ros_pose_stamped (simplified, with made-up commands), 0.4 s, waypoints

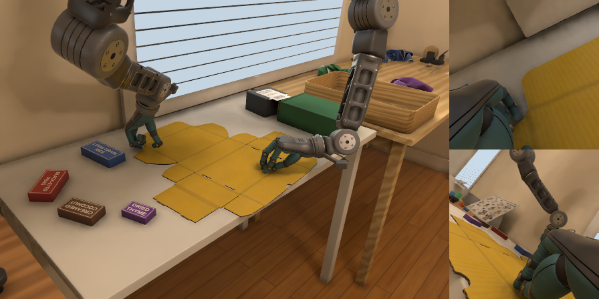R 19 -98 753, 48 43 -76, 56 52 65, 0, tips 12 48 121, 21 48 125, 3 52 126, -12 47 122. L 352 44 745, -29 -7 -96, -93 -21 30, 25, tips 16 -21 106, 16 -77 108, 6 -44 75, -10 -41 66. Base. Camera -450 680 1271, 56 -69 -46, -77 -64 4
right_pose: {position: {x: 0.0190, y: -0.0977, z: 0.7529}, orientation: {x: 0.377, y: 0.860, z: 0.313, w: 0.143}}
right_gripper: {position: 0.0000}
right_thumb: {thumb_x: 0.0118, thumb_y: 0.0481, thumb_z: 0.1210}
right_index: {index_x: 0.0210, index_y: 0.0484, index_z: 0.1249}
right_middle: {middle_x: 0.0028, middle_y: 0.0516, middle_z: 0.1259}
right_ring: {ring_x: -0.0122, ring_y: 0.0474, ring_z: 0.1218}
left_pose: {position: {x: 0.3517, y: 0.0441, z: 0.7455}, orientation: {x: 0.771, y: -0.619, z: -0.092, w: 0.118}}
left_gripper: {position: 0.0246}
left_thumb: {thumb_x: 0.0164, thumb_y: -0.0207, thumb_z: 0.1064}
left_index: {index_x: 0.0163, index_y: -0.0767, index_z: 0.1078}
left_middle: {middle_x: 0.0062, middle_y: -0.0438, middle_z: 0.0746}
left_ring: {ring_x: -0.0099, ring_y: -0.0406, ring_z: 0.0657}
base: {forward: 0.0000, left: 0.0000, turn_left: 0.000}

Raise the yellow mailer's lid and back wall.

right_pose: {position: {x: 0.0207, y: -0.0976, z: 0.7472}, orientation: {x: 0.378, y: 0.861, z: 0.309, w: 0.141}}
right_thumb: {thumb_x: 0.0154, thumb_y: 0.0472, thumb_z: 0.1219}
right_index: {index_x: 0.0202, index_y: 0.0435, index_z: 0.1228}
right_middle: {middle_x: 0.0045, middle_y: 0.0460, middle_z: 0.1235}
right_ring: {ring_x: -0.0122, ring_y: 0.0473, ring_z: 0.1218}
left_pose: {position: {x: 0.3481, y: 0.0466, z: 0.7422}, orientation: {x: 0.771, y: -0.618, z: -0.098, w: 0.121}}
left_gripper: {position: 0.0216}
left_thumb: {thumb_x: 0.0167, thumb_y: -0.0202, thumb_z: 0.1064}
left_index: {index_x: 0.0164, index_y: -0.0720, index_z: 0.1071}
left_middle: {middle_x: 0.0062, middle_y: -0.0439, middle_z: 0.0747}
left_ring: {ring_x: -0.0099, ring_y: -0.0406, ring_z: 0.0658}
base: {forward: -0.0001, left: -0.0002, turn_left: 0.000}
